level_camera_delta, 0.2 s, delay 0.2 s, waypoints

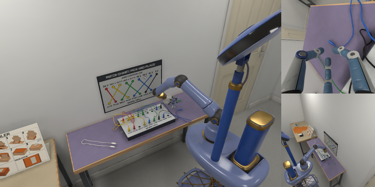R 258 1057 1336, 69 70 21, -69 72 -13, 27, tips 0 -21 146, 19 11 147, -19 11 146. Base. Camera 1157, -3 57 82, 100 6 0

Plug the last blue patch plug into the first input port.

R511546504496494495502t500500500i501500500m500500500 B500500500
